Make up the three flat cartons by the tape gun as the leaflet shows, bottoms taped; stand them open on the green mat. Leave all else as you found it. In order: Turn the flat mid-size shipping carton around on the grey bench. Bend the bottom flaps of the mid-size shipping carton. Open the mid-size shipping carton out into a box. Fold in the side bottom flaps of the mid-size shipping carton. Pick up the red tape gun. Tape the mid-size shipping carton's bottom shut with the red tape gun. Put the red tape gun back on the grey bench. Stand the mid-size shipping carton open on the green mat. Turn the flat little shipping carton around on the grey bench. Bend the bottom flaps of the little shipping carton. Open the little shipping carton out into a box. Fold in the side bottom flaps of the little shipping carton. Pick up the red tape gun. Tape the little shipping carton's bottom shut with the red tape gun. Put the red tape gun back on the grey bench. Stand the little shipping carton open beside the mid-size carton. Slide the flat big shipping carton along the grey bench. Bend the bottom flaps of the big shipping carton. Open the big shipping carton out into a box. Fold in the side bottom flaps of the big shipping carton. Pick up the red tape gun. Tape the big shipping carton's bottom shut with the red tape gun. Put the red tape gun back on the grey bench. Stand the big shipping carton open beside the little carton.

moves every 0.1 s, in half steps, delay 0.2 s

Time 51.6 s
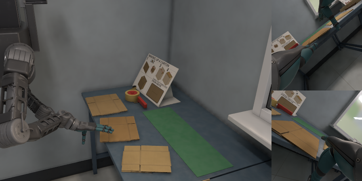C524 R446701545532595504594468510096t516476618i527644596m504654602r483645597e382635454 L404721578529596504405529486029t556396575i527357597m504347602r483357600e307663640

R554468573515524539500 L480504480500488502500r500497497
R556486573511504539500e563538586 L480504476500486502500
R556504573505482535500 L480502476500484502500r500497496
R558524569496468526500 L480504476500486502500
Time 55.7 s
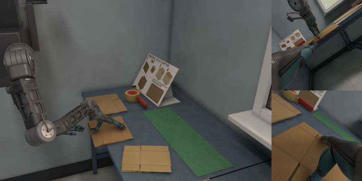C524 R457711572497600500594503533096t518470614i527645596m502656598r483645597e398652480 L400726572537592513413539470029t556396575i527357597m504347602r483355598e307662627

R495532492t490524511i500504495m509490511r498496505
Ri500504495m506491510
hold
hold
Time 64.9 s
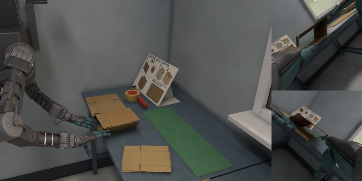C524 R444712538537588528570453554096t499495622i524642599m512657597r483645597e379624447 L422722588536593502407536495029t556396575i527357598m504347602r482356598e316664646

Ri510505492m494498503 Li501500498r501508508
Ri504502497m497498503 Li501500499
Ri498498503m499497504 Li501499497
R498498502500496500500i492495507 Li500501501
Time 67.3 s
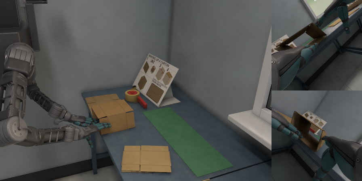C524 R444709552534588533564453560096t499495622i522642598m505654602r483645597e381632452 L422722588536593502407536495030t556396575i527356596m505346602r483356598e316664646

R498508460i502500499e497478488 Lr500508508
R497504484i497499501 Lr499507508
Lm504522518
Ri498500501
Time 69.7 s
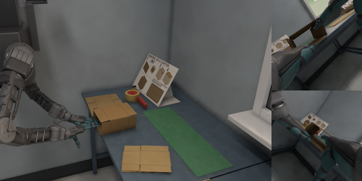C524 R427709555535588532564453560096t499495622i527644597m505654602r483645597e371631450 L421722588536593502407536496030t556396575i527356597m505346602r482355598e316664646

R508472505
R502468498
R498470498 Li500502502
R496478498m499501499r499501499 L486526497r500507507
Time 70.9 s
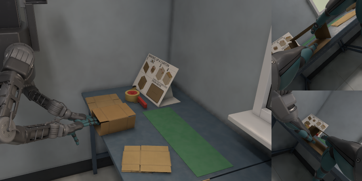C524 R424706555534588532564453561096t499495622i527644597m504656598r482646597e371629449 L422715584530595505406531486019t556396575i526361602m507363617r482362604e317665640

Rm500499502 Lm499497498
Lm499496497
Lm499495496
R504500500 L502502500m499495496
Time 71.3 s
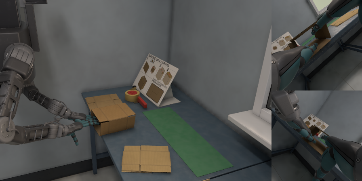C524 R424706555534588532564453561096t499495622i527644597m504654601r482645597e371629449 L422715584529596504405529486021t556396575i526360601m507360615r482355597e317665639

Lm498492493
Lm499491491
R500502502
Lm500496496
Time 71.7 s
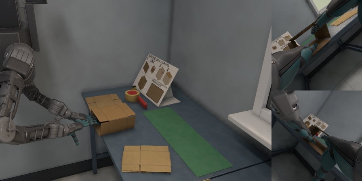C524 R424706555534588532564453561096t499495622i527644597m504654602r482645597e371629449 L422716584528596504405529486025t556396574i526360601m505352608r482355597e317665639

R500500498 L498500500
R502504474 L477494490
R503510446 L450486477
R496518437498500504500 L434482474498496498500e458490500
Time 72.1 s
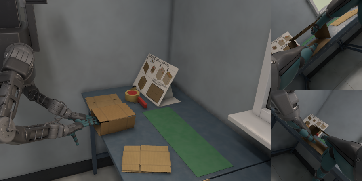C524 R424706555534588532564453561096t499495622i527644597m504654602r482645597e371629449 L422716584528596505405529486028t556396575i526360601m505346602r482355597e317665639

R491520447491502507500 L437482482498494496500
R489520469483506515500 L450486498498490496500
R481520486476508522500e531488495 L461488505497486494500
R474520494469508527500 L469490509495482492500
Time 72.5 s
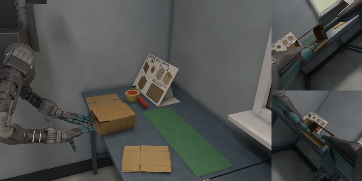C524 R423710543531591528566458562096t499495622i527644597m504654602r482645597e373622445 L409712580530595504406530483028t556396575i526359601m505347602r482355597e309663639

R468524497465510529500 L473490514495480490500
R462528501461512533500 L474490522495478488500
R457528504461514535500 L474488526493478485500
R459524504461514535500 L477486528491478485500
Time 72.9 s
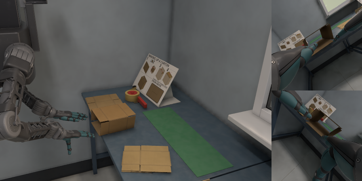C524 R417715541514599505577486563096t499495622i527644597m504654602r482645597e379622445 L403709582536593505412536469028t556396575i526359601m505347602r482355597e302661638

R466520503465516537500 L486486527491478487500
R472514502470518542500 L489486529491478487500
R478508498476520542500 L497484532489480487500
R486502497480524542500 L503484536487480487500
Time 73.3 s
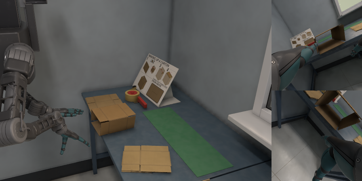C524 R408720541486597479582523552096t499495622i527644597m504654602r482645597e381633452 L399706588544589506422542453028t556396575i526359601m505347602r482355597e297658639

R494494495486528541500 L511484539487480489500
R503484494494532540500 L519484538485482489500
R511476491505534539500 L527484537483484490500
R517470489515534537500 L531486537483486492500
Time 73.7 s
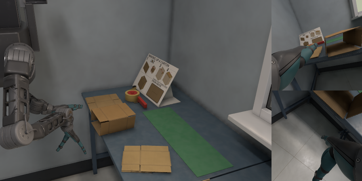C524 R404719540453584474578554533096t499495622i527644597m504654602r482645597e383640459 L400702596552585504434543438028t556396575i526359601m505347602r482355597e294657641

R525466488521536534500 L535484535485488493500
R529464491525536530500 L539486534485490493500e517506512
R533460493530536527500 L541486532482490494500e519508510
R535458493534534525500e503450466 L541486532480492494500
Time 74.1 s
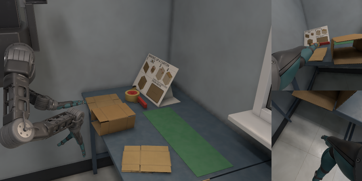C524 R407712538429570498568570521096t499495622i527644597m504654602r482645597e385636456 L407699603557582499443538427028t556396575i526359601m505347602r482355597e295657643

R535456491536534519500e495448465 L542486528480492496500
R537456491539534513500 L542488526482494496500
R537458495541532510500 L542488522482496496500
R540460498543532510500 L542488522480496496500
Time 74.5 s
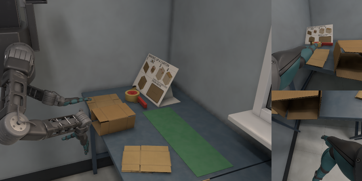C524 R414702538422554532562575524096t499495622i527644597m504654602r482645597e385627449 L416696609560580491449529419028t556396575i526359601m505347602r482355597e299659645

R542460500543532510500 L542488520480496496500
R544460500543532508500 L541490516478498494500
R544460502544530504500 L539490514478498494500
R542464504544530500500 L537490511476498494500
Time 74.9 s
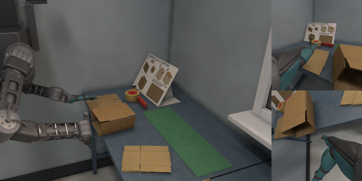C524 R423693538431535563564570532096t499495622i527644597m504654602r482645597e379622446 L425693613562576481452519414028t556396575i526359601m505347602r482355597e303661645

R542466506543532494500 L536490505474500494500e521506512
R541470510543532490500 L530490499470502493500
R541478514541530488500 L525490492467504491500
R540488520540530483500 L518492483463506487500
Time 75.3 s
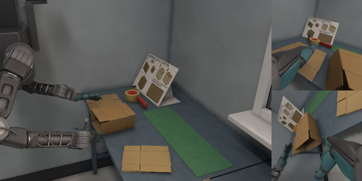C524 R433684540448512585574557536096t499495622i527644597m504654602r482645597e367631450 L433691614566568468453505412028t556396575i526359601m505347602r482355597e307662646

R534498523532528479500 L507496470457508484500
R526510528524524476500 L496496459453510482500
R517524530512518473500 L485496448453514482500e474490504
R511534531503512470500 L475498442453514482500e470490497
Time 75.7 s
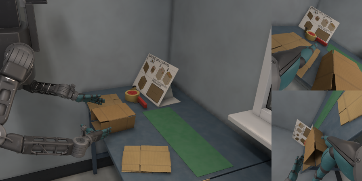C524 R442682544467495594587537532096t499495622i527644597m504654602r482645597e356645464 L436689609569549447448484416028t556396575i526359601m505347602r482355597e307662648

R505544533495506467500 L468500435453516482500
R500544528495502471500 L465502439457514484500
R499526516495500484500 L479500464475508490500
hold
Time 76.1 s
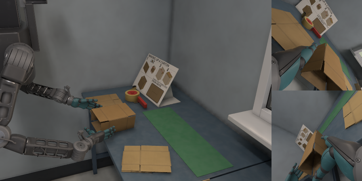C524 R444690551473500596595516526096t499495622i527644597m504654602r482645597e353654478 L431687595567519428436465432028t556396575i526359601m505347602r482355597e301660647

hold
hold
hold
hold
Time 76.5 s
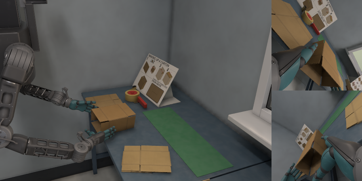C524 R444692552473502596596512526096t499495622i527644597m504654602r482645597e354656481 L429687592566512425433463435028t556396575i526359601m505347602r482355597e298659643

L500500500
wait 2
R490500517 L508496481500502498500
R483500533 L513494463500502496500
R483500533 L513494463
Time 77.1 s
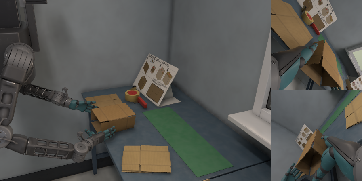C524 R444692552473502596596512526096t499495622i527644597m504654602r482645597e354656481 L429687592566512425433463435028t556396575i526359601m505347602r482355597e298659643

R486498525 L510496473
R488500519 L510498481
R492500517 L507500485m500499499r500500499
R493500511i499497503m500502497 Lm499499499
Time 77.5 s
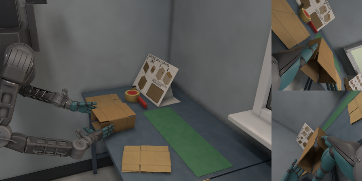C524 R441692558473502596596512526096t499495622i527644596m504654602r482645597e351656483 L431686585565511425432464436028t556396575i526359601m505347602r482354597e301660637

Ri498496505m500503496 Li501498496r500503503
Ri497494507m499502496 Lm499502502r500502503
Ri496491510m499500500 Li500498497
Ri496490511m500499501 Li500498496r500503504
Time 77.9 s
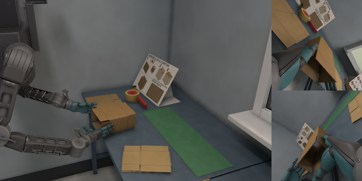C524 R440692559475502597596512525096t499495622i528646593m505657597r482645597e350656484 L432686584566512426433464435030t556396575i527358599m505344599r482353594e301660634

Ri497490510 Li500502501m499504503r500505506
Ri498490510m501501499 Li500499497m499505505
Rm501504494 Li500499496m499504504r500505506
Ri499493508m500504495 Lm499504504r500505506
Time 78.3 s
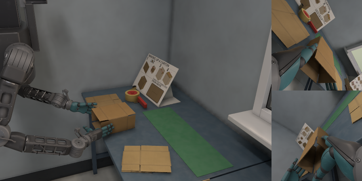C524 R440692559475502597596511524096t499495622i526643597m504655600r482645597e350656484 L432686584566512426433464434030t556396575i527357598m505344599r482353595e301660634

Ri499495505m500501499
Ri500498502m500499502 Li501498496m499504505
R497496506500496504500i500501498m500497504r501498502 L503492494i501500500r501503503
R502474504495496512500i499503495m500498502r501497503 L508472497493504507500i500501503e529510557
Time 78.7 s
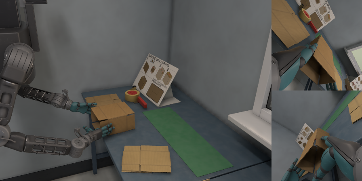C524 R440692559475502597596511524096t499495622i527641600m504658596r482646596e350656484 L432687584566512426434464434031t556396575i527355593m504346600r482355598e301660634

R506450503490496521500i499504494m500502498r501496504 L514450499491506515500m500505506
R512432503487498529500i499505494m499504494r500495506 L520438502488508521500
R514424503487500533500i500501500m499504494r500495506e549442402 L522432498486508525500i500501502m501505506
R518424502487500535500i500496505m499504494r499494506e569432398 L524432496484510527500r501502502
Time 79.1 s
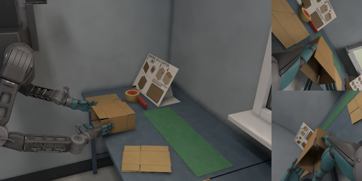C524 R441687559475504597595520524096t499495622i526644595m505656599r483645597e350653478 L434681585565514426436459436030t556396575i527355595m504347601r482356598e305662642

R522426500487500535500i502496505m500504494 L530432497484512527500
R526430502487502535500i502496505m500499501 L534436497484512527500m500503504
R528434502487504535500i503496505m500496506r499498503 L538440497484512525500r500502502e592500524
R532440501487504535500i503496505m500494508r499499502 L541446496484514525500
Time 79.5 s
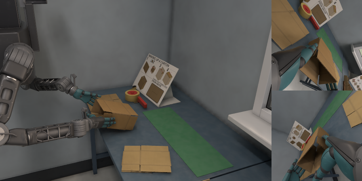C524 R445671559476509597588544518096t499495622i526645594m504661592r482643599e363639457 L439668585559518422443441443029t556396575i527356596m504347602r483356598e320663654

R536444501489504535500i502496505m501495506r498499501 L543450496484514525500m501502503
R540448500489504535500i500495506m501497504r498501499 L545454496484514527500
R540454498489504535500i498495506m501495506r498502498 L547458494484514527500
R542458498491506535500i496495505m500493508r499502497 L549462494486514525500m501504505e591482498
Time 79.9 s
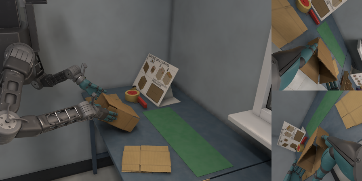C524 R453659559478512597575565509096t499495622i529644596m504656599r482644599e382622446 L447657585550521416453425453030t556396575i527356597m504346601r482355597e338663656

R544462498491506535500i494496504r501502497 L551466494486512525500m501505505r500503503e592472508
R544466500491506535500i494498501m500493507r501503496 L551470496486512527500e591462518
R544470500493506536500i495500499 L551472494484512527500r500503503e585456520
R544474500493504537500i499503497m502493507 L551476494484510527500m502506506r500502502e579454517
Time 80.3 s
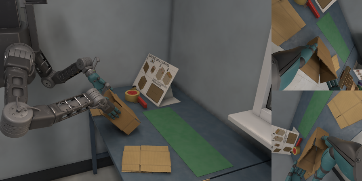C524 R462650558480516597557582499096t499495622i526641599m504654601r481645598e395614445 L456650585540522411466413464031t556396575i527356596m504345600r483355597e357659656

R544478500493504537500i503505495r500501498 L549482494486510527500e573452513
R546484502495504536500i505503497 L547486494486508527500r500501502e567452510
R544490502495504538500i503500500m499493508 L545490496488506527500e562450507
R540496504495502538500i501498502m498494508r500503496 L542498498488506527500m501506506e554454501
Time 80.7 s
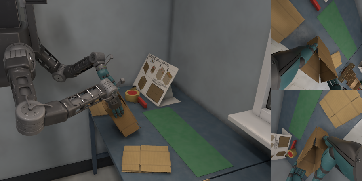C524 R472645557481518596534593489096t499495622i524644596m506654601r482647595e406616451 L466645584530521407483405474030t556396575i527356596m504346601r483357598e375650660

R540502506495502536500m497494507 L540504498488504527500e547462488
R537510507495502536500m496493507 L536512497488502527500m501506506
R531516509497502532500m497497503r500501498 L530516499490502523500m501505506r499500500
R523518510500500520500m498498502 L524516500493500513500
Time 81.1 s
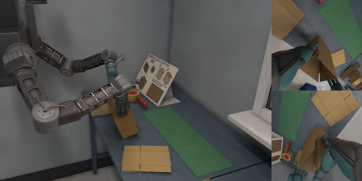C524 R481645556479519596509598483096t499495622i526644597m504654601r482647596e416622460 L475645585522519404503402481029t556396575i527356596m505347602r483356599e386640660

R517518508m501497503 L518516502m500506507
R512514499504500500500i501499502m503496504r500503496 L509516507m500504505r500499499
R507508489507500495500i501498503m505495506r500504495 L501512514497500494500
R502504476511502485500m505493507r500504495 L492504523496500482500m499503503
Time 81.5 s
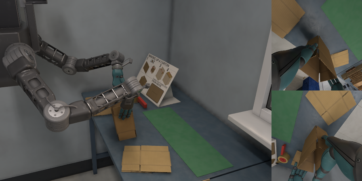C524 R487648557477519595494598480096t499495622i526644596m502655599r482645597e422624468 L480648585519519404514402484029t556396575i527356596m505348604r482356599e391636657

R497498470514502477500i499500500m503495506r500501498 L484500527496500474500m499503503e460522541
R496498480509500485500m499501500r500499501 L486498517498498482500m499497496e471512534
R499498494m497504496 Lm500495494
Ri500500499m497503496r500502497
